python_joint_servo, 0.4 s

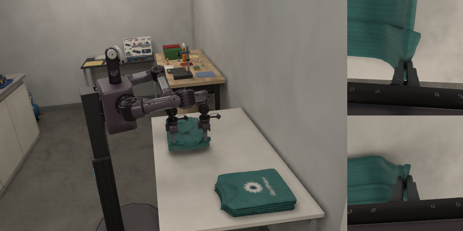R joints 100 25 -116 82 -73 11 -19, 539 -152 119, -1 -4 -100, -25 -97 4, 7. L joints 100 -4 -106 99 -70 7 -2, 346 -100 127, -1 -4 -100, -26 -97 4, 5. Torso joints 751. Base. Camera -171 -1655 1048, 29 86 -41, 93 -35 -7
right.servo_j([1.753, 0.438, -2.016, 1.436, -1.267, 0.199, -0.323])
right.gripper.move(0.007)
left.servo_j([1.739, -0.063, -1.847, 1.734, -1.217, 0.115, -0.034])
left.gripper.move(0.005)
torso.move(0.751)
base.move(0.000, 0.000, 0.000)

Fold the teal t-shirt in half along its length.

right.servo_j([1.865, 0.326, -2.083, 1.395, -1.281, 0.328, -0.269])
right.gripper.move(0.006)
left.servo_j([1.849, 0.048, -1.828, 1.843, -1.192, 0.200, -0.025])
left.gripper.move(0.000)
